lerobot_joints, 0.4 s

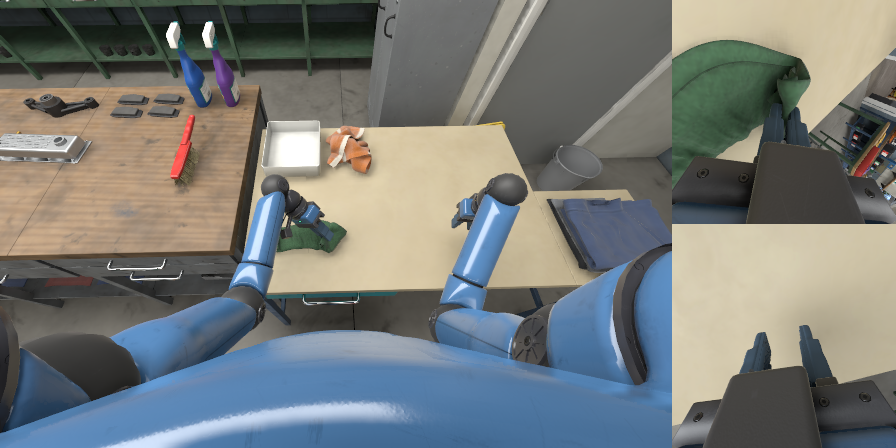R joints 29 8 111 3 -110 -16, 454 -406 901, 17 -3 -99, -19 -98 0, 35. L joints -10 17 79 41 -106 -12, 466 0 848, -30 -59 -75, -40 -63 66, 8. Torso joints 688. Base. Camera 96 -4 1596, 48 -3 -88, -6 -100 0
{"right_j1.pos": 28.6, "right_j2.pos": 8.1, "right_j3.pos": 111.2, "right_j4.pos": 3.3, "right_j5.pos": -109.8, "right_j6.pos": -16.0, "right_grip.pos": 37, "left_j1.pos": -10.4, "left_j2.pos": 17.0, "left_j3.pos": 79.4, "left_j4.pos": 41.5, "left_j5.pos": -105.9, "left_j6.pos": -12.4, "left_grip.pos": 8, "t1.pos": 688.0, "forward.pos": 0.0, "left.pos": 0.0, "turn_left.pos": 0.0}

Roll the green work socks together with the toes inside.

{"right_j1.pos": 28.6, "right_j2.pos": 8.1, "right_j3.pos": 111.2, "right_j4.pos": 3.3, "right_j5.pos": -109.8, "right_j6.pos": -16.0, "right_grip.pos": 37, "left_j1.pos": -5.7, "left_j2.pos": 19.9, "left_j3.pos": 68.3, "left_j4.pos": 49.5, "left_j5.pos": -105.1, "left_j6.pos": -16.2, "left_grip.pos": 8, "t1.pos": 688.0, "forward.pos": 0.1, "left.pos": 0.0, "turn_left.pos": 0.0}
